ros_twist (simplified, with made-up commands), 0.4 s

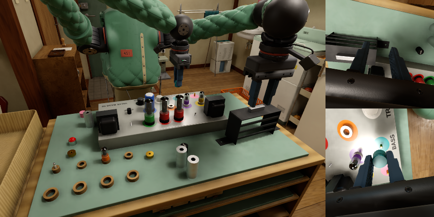R 582 124 142, 0 -1 -100, -100 0 0, 25. L 908 247 209, 0 0 -100, 0 -100 0, 36. Base. Camera 1303 -129 470, -83 22 -51, 25 97 0

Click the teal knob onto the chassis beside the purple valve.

right_twist: {linear: {x: -0.006, y: 0.007, z: -0.075}, angular: {x: 0.00, y: 0.00, z: 0.00}}
right_gripper: {position: 0.011}
left_twist: {linear: {x: 0.001, y: -0.001, z: -0.001}, angular: {x: 0.00, y: 0.00, z: 0.00}}
left_gripper: {position: 0.036}
cmd_vel: {linear: {x: 0.000, y: 0.000}, angular: {z: 0.000}}
